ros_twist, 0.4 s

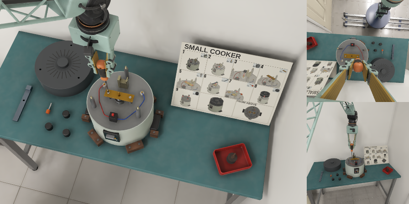R 731 -372 1122, -1 1 -100, 7 100 1, 32. Base. Camera 168 -679 2141, 43 10 -90, 24 -97 0

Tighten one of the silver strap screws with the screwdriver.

twist: {linear: {x: -0.002, y: 0.005, z: 0.000}, angular: {x: 0.00, y: 0.00, z: 1.48}}
gripper: {position: 0.000}
cmd_vel: {linear: {x: 0.000, y: 0.000}, angular: {z: 0.000}}
